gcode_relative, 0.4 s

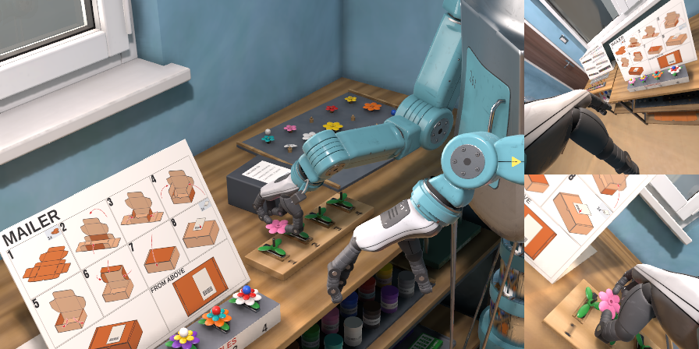R 475 -126 66, 0 0 -100, 68 -74 0, 21, tips 17 22 106, 17 71 108, 6 44 65. L 408 387 294, 0 1 -100, -99 12 0, 96, tips 15 12 123, 21 -106 124, 4 -106 125. Base. Camera 654 1257 971, -9 -87 -49, -99 13 -4

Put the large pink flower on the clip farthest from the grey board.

T1 G91 G1 X1.4 Y1.0 Z-1.5 A0.0 B0.0 C0.0 S5.4
